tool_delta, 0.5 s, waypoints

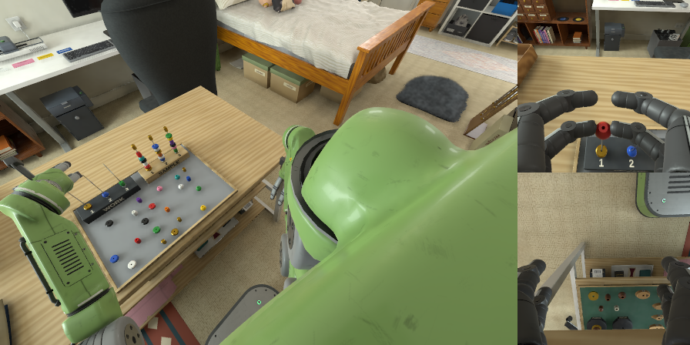R 116 677 428, 0 100 0, -68 0 -73, 126, tips 18 -74 147, 18 74 147, -18 74 147, -18 -74 147. L -578 481 332, -63 50 59, 69 0 73, 13, tips 18 15 131, 18 -14 131, -18 -15 131, -18 15 131. Base. Camera 672, 0 81 59, 100 0 0

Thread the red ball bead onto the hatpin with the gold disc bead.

R500500500 L487500507500505500501t500500501i500500500m500503499r500495498 B500500500
